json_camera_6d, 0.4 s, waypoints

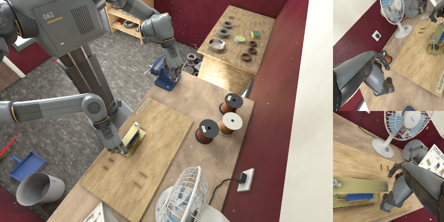R -208 152 686, -5 51 86, 49 76 -43, 32, tips 17 14 110, 27 80 110, 6 44 75, -13 40 67. L 17 -170 752, -5 51 86, -52 -75 41, 9, tips 17 -28 108, 26 -65 109, 6 -43 74, -13 -40 67. Camera 790, 5 -51 -86
{"right": {"position": [-0.208, 0.152, 0.686], "rotation": [0.869, -0.400, 0.291, 0.493, 0.759, -0.425], "gripper": 0.032, "thumb": [0.017, 0.014, 0.110], "index": [0.027, 0.080, 0.110], "middle": [0.006, 0.044, 0.075], "ring": [-0.013, 0.040, 0.067]}, "left": {"position": [0.017, -0.170, 0.752], "rotation": [-0.855, 0.423, -0.298, -0.515, -0.751, 0.413], "gripper": 0.009, "thumb": [0.017, -0.028, 0.108], "index": [0.026, -0.065, 0.109], "middle": [0.006, -0.043, 0.074], "ring": [-0.013, -0.040, 0.067]}}

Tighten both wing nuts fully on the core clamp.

{"right": {"position": [-0.220, 0.139, 0.625], "rotation": [0.903, -0.346, 0.254, 0.427, 0.789, -0.442], "gripper": 0.032, "thumb": [0.017, 0.013, 0.110], "index": [0.027, 0.079, 0.110], "middle": [0.006, 0.044, 0.074], "ring": [-0.013, 0.040, 0.067]}, "left": {"position": [0.017, -0.171, 0.752], "rotation": [-0.855, 0.424, -0.299, -0.516, -0.750, 0.413], "gripper": 0.009, "thumb": [0.017, -0.028, 0.108], "index": [0.025, -0.064, 0.109], "middle": [0.006, -0.043, 0.074], "ring": [-0.013, -0.040, 0.066]}}
